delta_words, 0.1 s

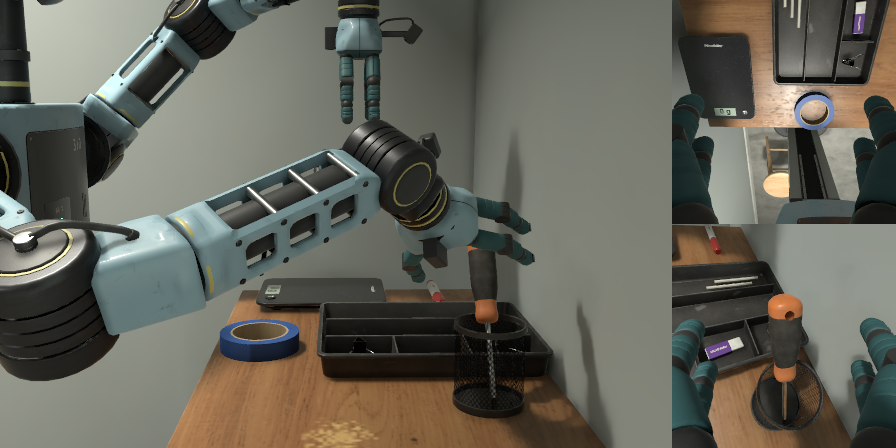R 150 172 812, 47 51 72, 88 -25 -40, 112, tips 19 -65 131, 19 63 131, -19 64 131, -19 -63 131. L 34 21 1076, 1 100 0, 0 0 -100, 112, tips 19 66 131, 19 -66 131, -19 -66 131, -19 66 131. Camera 1250, 0 17 99, 100 1 0

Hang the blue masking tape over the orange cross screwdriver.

R left 40 up 7 away 5 tipnear 3 tipleft 4t500499500i500502499m500502499r500498499 L left 44 up 1 away 49 tipaway 0
